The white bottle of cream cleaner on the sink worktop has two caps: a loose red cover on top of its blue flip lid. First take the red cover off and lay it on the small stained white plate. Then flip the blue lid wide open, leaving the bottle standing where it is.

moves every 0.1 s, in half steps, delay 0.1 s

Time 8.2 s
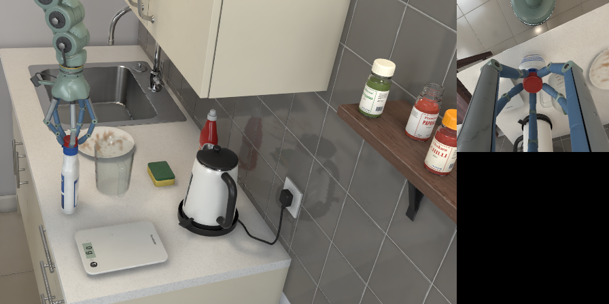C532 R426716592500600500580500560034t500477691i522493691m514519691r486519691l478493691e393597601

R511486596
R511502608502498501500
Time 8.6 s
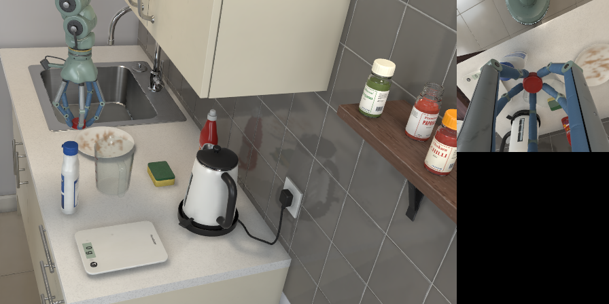C532 R428712611500600499579501561034t500477691i522493691m514519691r486519691l478493691e391597615

R513530605503498500500
R512536604
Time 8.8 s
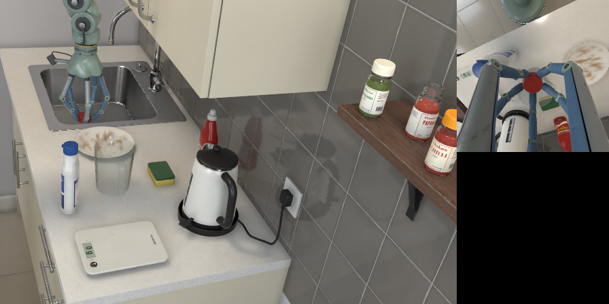C532 R430714622500600499579501561034t500477691i522493691m514519691r486519691l478493691e391600623

R513540602501498498500
R510548600
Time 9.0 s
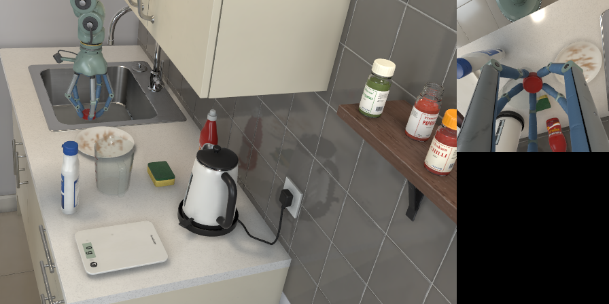C532 R431718634500600500579500562034t500477691i522493691m514519691r486519691l478493691e392604630

R511552598
R511558593
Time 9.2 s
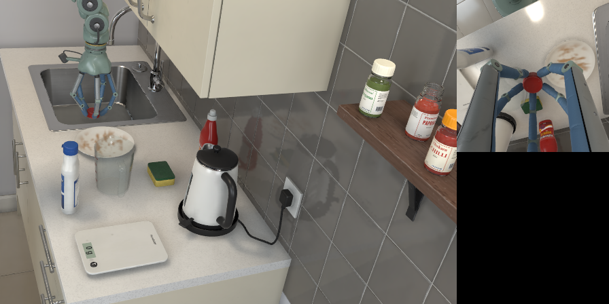C532 R432723644500600499578501562034t500477691i522493691m514519691r486519691l478493691e394609636

R513564590504498498500
R512572584
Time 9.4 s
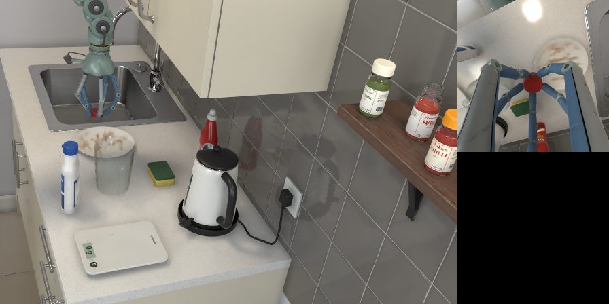C532 R433727652500600499578501562034t500477691i522493691m514519691r486519691l478493691e396616641

R511580576503498500500
R512588568
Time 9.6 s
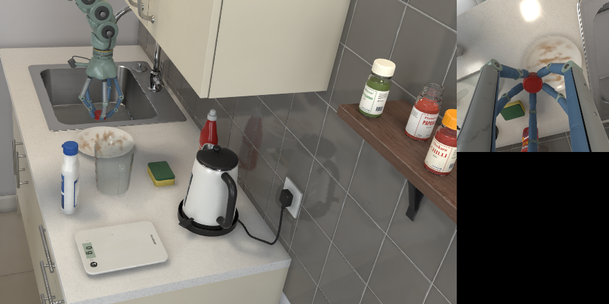C532 R434736664500600499578501563034t500477691i522493691m514519691r486519691l478493691e399624645

R510594559
R505592542504498498500
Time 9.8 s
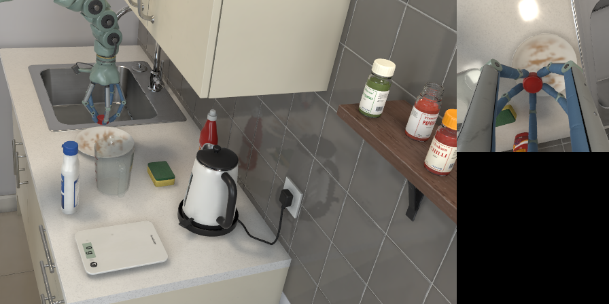C532 R434742669499600499577501563034t500477691i522493691m514519691r486519691l478493691e403634647

R504586524
R506568512
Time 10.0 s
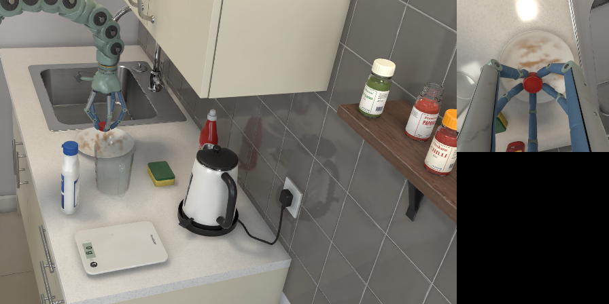C532 R435754676499600499577501564034t500477691i522493691m514519691r486519691l478493691e406643649

R505550507
R502528501
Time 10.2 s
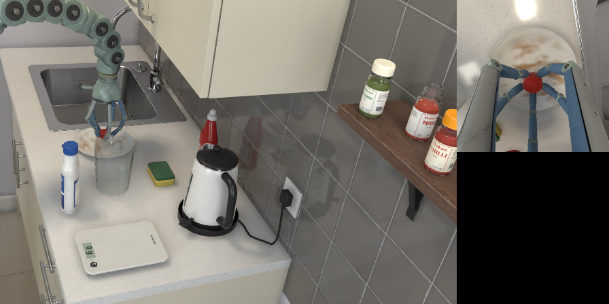C532 R436762678499600500577501564034t500477691i522493691m514519691r486519691l478493691e408650650

hold
hold
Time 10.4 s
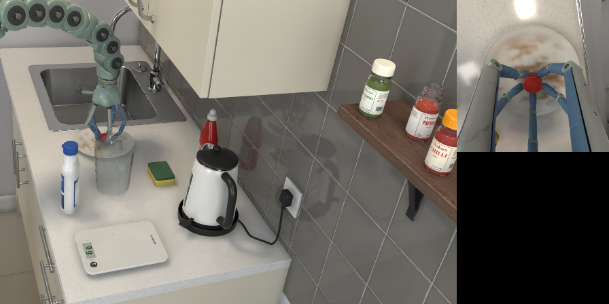C532 R436766679500600500577500564034t500477691i522493691m514519691r486519691l478493691e408653650

R500500497
hold
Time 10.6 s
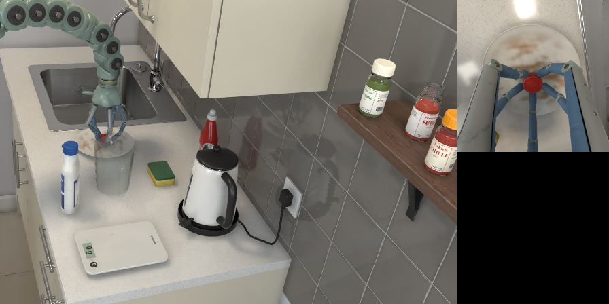C532 R436765678500600500577500564034t500477691i522493691m514519691r486519691l478493691e408652650

hold
R500502500
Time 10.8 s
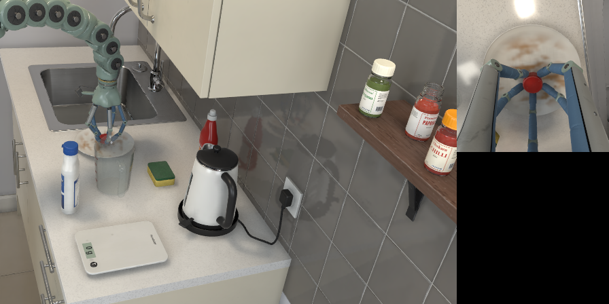C532 R436766678500600501577500564034t500477691i522493691m514519691r486519691l478493691e408652650

R500506500
R500510500
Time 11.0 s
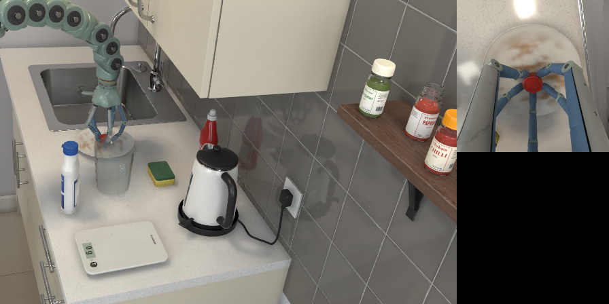C532 R436766678500600501577500564034t500477691i522493691m514519691r486519691l478493691e408653649

R500512500
R500512500
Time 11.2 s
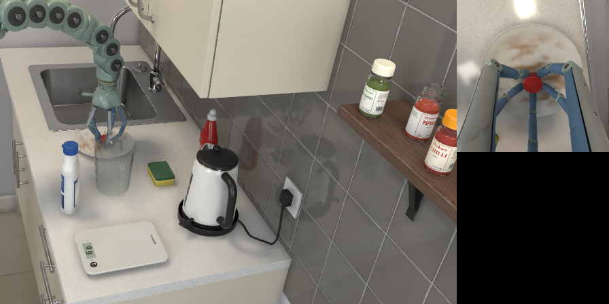C532 R436767678500600500577500564034t500477691i522493691m514519691r486519691l478493691e408653650

R500510500
R500510500
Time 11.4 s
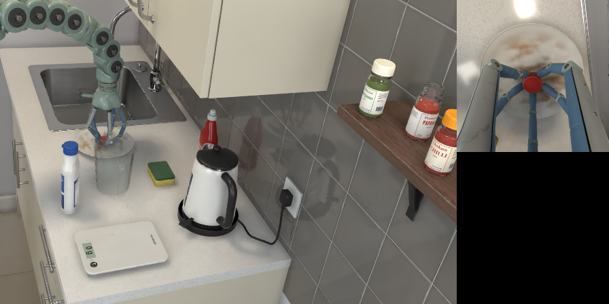C532 R436768678500600501577500564034t500477691i522493691m514519691r486519691l478493691e409654650

R500512500
R500510500i490503497r507489495
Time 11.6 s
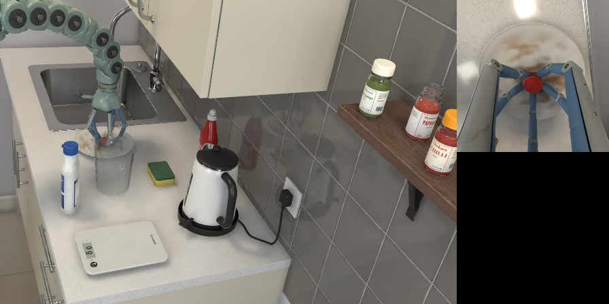C532 R436769678500600500577500564034t500477691i522493691m514519691r486519691l478493691e409655650

R500500500
hold
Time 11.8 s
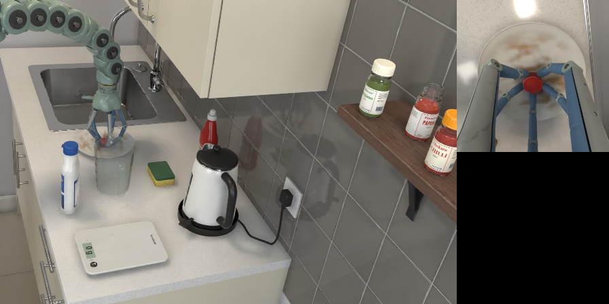C532 R436770678500600501577500564034t500477691i522493691m514519691r486519691l478493690e409656650

hold
hold
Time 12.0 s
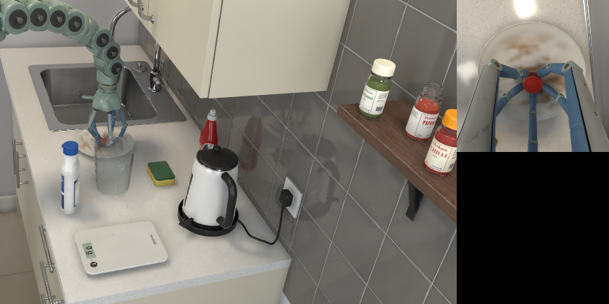C532 R436769678500600501577500564034t500477691i522493691m514519691r486519690l478493691e409656650

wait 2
Rt500507498i490503497m493491496r506490496l510503497
Rt500503499i495501498m497496498r503495498l505502498
Rt500499500i501500500m500500501r500500501l499500500
Rm501501500r499501500
Rt500499500i501500500m501501500r499501500l499500500
Rt500498500i502499500m501502499r499501499l498499500
Rt500497500i503499500m502502500r498502500l497499500
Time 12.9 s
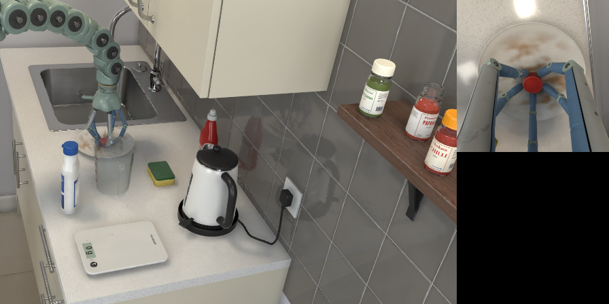C532 R436769678500600501577500564038t500475691i524492691m515521691r485521691l476492691e409656650

Rt500496500i503499500m502503500l497499500
Rt500497500i503499500r498503500l497499500
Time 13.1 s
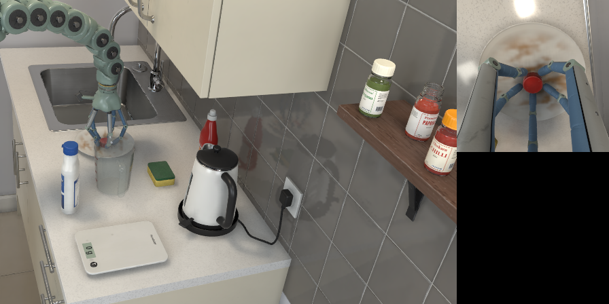C532 R436770678500600501577500564041t500473691i525492691m516522691r484521690l474492691e409656650

Rm501502501r498502501
Rt500499501i502499501l498499501
hold
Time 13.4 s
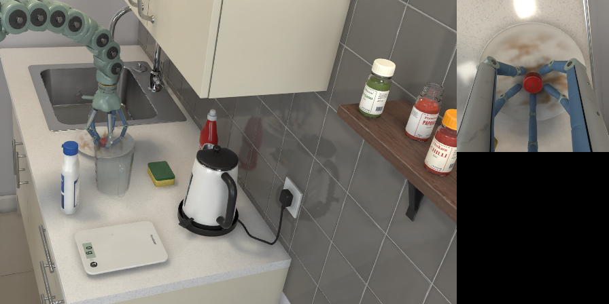C532 R436770678500600501577500564048t500470692i529491691m518524692r482525692l471491691e409656650

Rt500499500
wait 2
R498496499m501501500
R498476499t500495500i504499500m503504500r497504500l496499500
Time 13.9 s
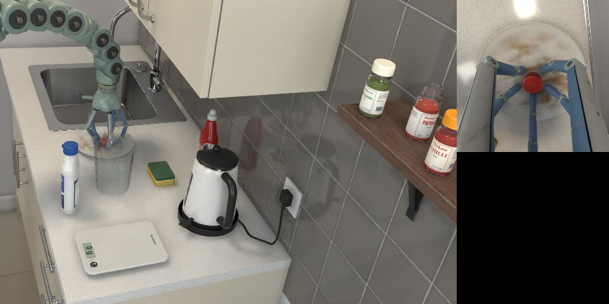C532 R436769678500600501577500564049t500469691i529490692m518524692r482525692l470490692e409656650

R499450494
R500422484t500497500
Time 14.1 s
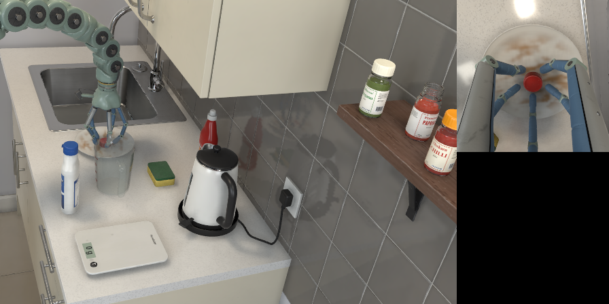C532 R436768678500600501577500564052t500468691i530490692m519526692r481526692l470490692e408654650

R499406476
R496404463
